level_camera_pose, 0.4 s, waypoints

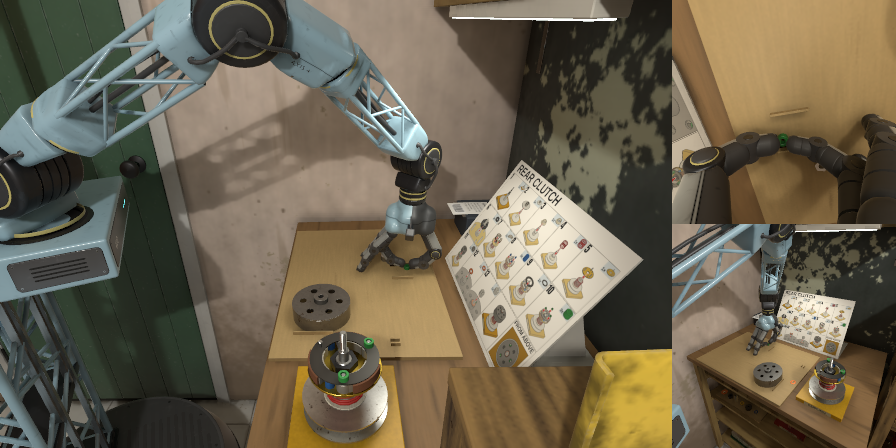R 153 546 825, -3 100 1, -97 -3 23, 7, tips 0 -17 158, 30 106 170, 0 13 160, -30 107 171. Camera 570, -2 46 89, 100 4 0
R538636456497600501403497523007t500500500i500500500m500500500r500500500

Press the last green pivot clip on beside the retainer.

R533623446498600502412497548000t500503499i500495503m500495498r500505496
